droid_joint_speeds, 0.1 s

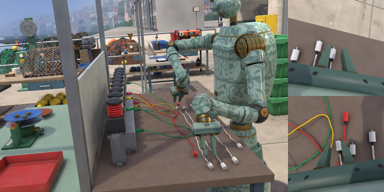R joints 93 30 -133 122 -153 109 -35, 336 -266 71, 12 -55 -82, -98 -20 0, 27. L joints 2 20 17 111 33 -129 117, 339 529 69, 1 57 -82, 100 1 2, 27. Torso joints 386. Base. Camera 625 1549 593, -4 -97 -25, -100 6 -7

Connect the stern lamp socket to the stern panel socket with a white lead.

[-0.05, -0.01, 0.03, -0.11, 0.10, -0.03, -0.08, 0.76, -0.03, 0.01, -0.06, -0.05, -0.05, 0.10, 0.02, 0.75, 0.000, 0.000, 0.000, 0.00]
